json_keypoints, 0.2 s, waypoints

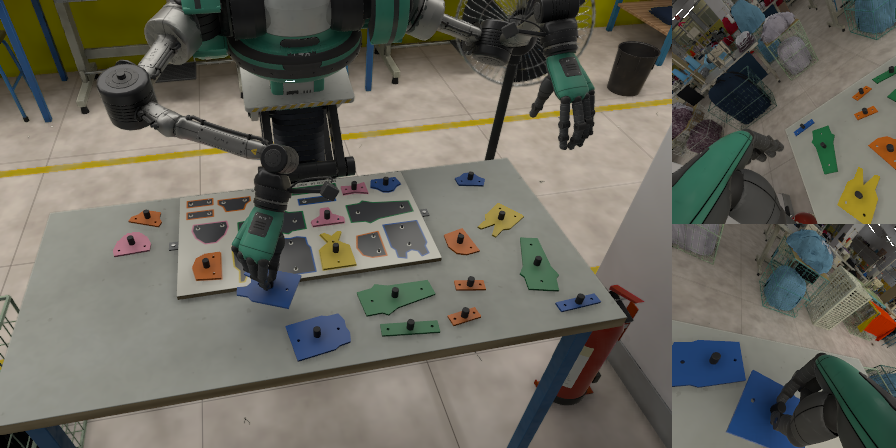R 613 -136 62, 0 0 -100, 84 -54 0, 1, tips 15 36 124, 16 60 125, 7 45 63, -10 42 56, -22 41 51. L 466 448 226, -1 -1 -100, -100 -8 1, 96, tips 15 12 123, 21 -106 124, 4 -106 125, -12 -107 122, -28 -104 102. Base. Camera 1261 -135 783, -72 14 -68, 19 98 0
{"right": {"points": [612.8, -135.8, 181.9, 604.2, -130.4, 61.8, 621.7, -141.7, 61.9], "thumb": [15.0, 36.4, 124.3], "index": [16.2, 60.0, 125.4], "middle": [6.8, 44.5, 63.2], "ring": [-10.4, 41.8, 56.3], "little": [-21.7, 41.4, 51.0]}, "left": {"points": [466.5, 448.8, 346.5, 408.0, 443.0, 226.9, 523.6, 452.3, 226.1], "thumb": [15.1, 12.0, 123.1], "index": [21.1, -105.7, 124.2], "middle": [4.0, -106.2, 125.3], "ring": [-12.5, -106.9, 121.5], "little": [-28.1, -104.4, 102.2]}, "base": [0.0, 0.0, 0.000]}

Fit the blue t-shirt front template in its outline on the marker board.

{"right": {"points": [595.7, -92.5, 182.7, 586.3, -89.7, 62.7, 605.6, -95.0, 62.7], "thumb": [16.1, 46.8, 120.8], "index": [16.7, 50.5, 122.0], "middle": [6.8, 44.4, 63.2], "ring": [-10.0, 41.5, 56.6], "little": [-21.3, 41.3, 50.9]}, "left": {"points": [466.3, 448.7, 346.8, 407.9, 442.9, 227.1, 523.5, 452.2, 226.4]}, "base": [0.0, -0.1, 0.000]}
